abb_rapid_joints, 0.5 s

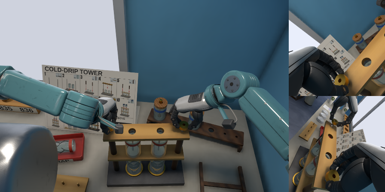R joints 122 71 -110 102 127 -67 -49, 441 -296 322, 0 0 -100, 26 96 0, 22, tips 15 28 124, 25 64 125, 6 65 124. L joints 110 3 -89 109 68 -96 102, 408 -67 323, -1 0 -100, -100 4 1, 23, tips 15 -27 124, 24 -65 125, 6 -65 125. Torso joints 331. Base. Camera 15 -220 894, 68 8 -73, 12 -99 1
T_ROB_R: MoveAbsJ [122.1,70.9,-109.6,102.4,126.6,-67.4,-49.2], vmax, fine, tool0;
T_ROB_R: g_MoveTo 21.6;
T_ROB_R: Set_thumb [15.1,28.2,123.7];
T_ROB_R: Set_index [24.5,64.5,125.2];
T_ROB_R: Set_middle [6.0,65.1,124.3];
T_ROB_L: MoveAbsJ [109.8,3.1,-88.5,108.7,67.8,-96.0,102.3], vmax, fine, tool0;
T_ROB_L: g_MoveTo 23.0;
T_ROB_L: Set_thumb [15.1,-27.0,124.4];
T_ROB_L: Set_index [24.3,-64.6,125.2];
T_ROB_L: Set_middle [6.1,-65.4,125.2];
Set_torso [331.5];
Set_base [0.0,0.0,0.0];

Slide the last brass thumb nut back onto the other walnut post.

T_ROB_R: MoveAbsJ [121.5,71.0,-109.7,102.6,126.3,-66.7,-49.5], vmax, fine, tool0;
T_ROB_R: g_MoveTo 6.6;
T_ROB_R: Set_thumb [17.1,48.9,117.6];
T_ROB_R: Set_index [21.9,53.7,121.9];
T_ROB_R: Set_middle [6.0,56.2,121.4];
T_ROB_L: MoveAbsJ [109.3,3.1,-89.0,108.9,67.2,-95.8,102.6], vmax, fine, tool0;
T_ROB_L: g_MoveTo 8.0;
T_ROB_L: Set_thumb [16.2,-38.0,122.4];
T_ROB_L: Set_index [23.2,-60.9,124.0];
T_ROB_L: Set_middle [6.1,-59.6,123.4];
